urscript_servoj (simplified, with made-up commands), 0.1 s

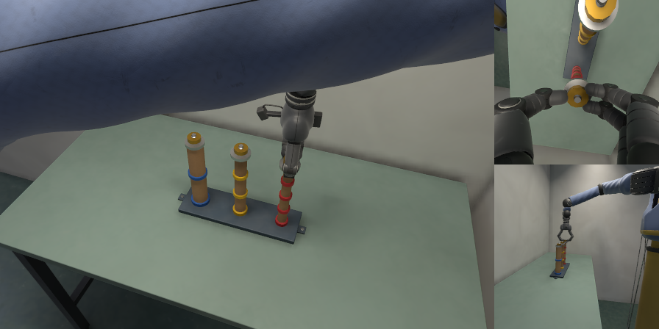R joints 71 135 -101 113 -62 3 120, 42 -857 251, 0 0 -100, 62 -79 0, 23, tips 0 -24 158, 15 22 160, -15 20 160. Torso joints 828. Base. Camera -330 -358 859, 51 -49 -71, -68 -74 2
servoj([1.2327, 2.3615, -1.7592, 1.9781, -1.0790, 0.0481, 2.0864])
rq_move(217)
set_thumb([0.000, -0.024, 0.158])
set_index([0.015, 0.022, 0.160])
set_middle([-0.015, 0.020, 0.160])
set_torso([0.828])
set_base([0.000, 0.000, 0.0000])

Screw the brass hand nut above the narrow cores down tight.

servoj([1.2885, 2.3697, -1.7601, 1.9759, -1.1308, 0.0290, 2.5274])
rq_move(242)
set_thumb([0.000, -0.017, 0.155])
set_index([0.015, 0.015, 0.157])
set_middle([-0.015, 0.015, 0.157])
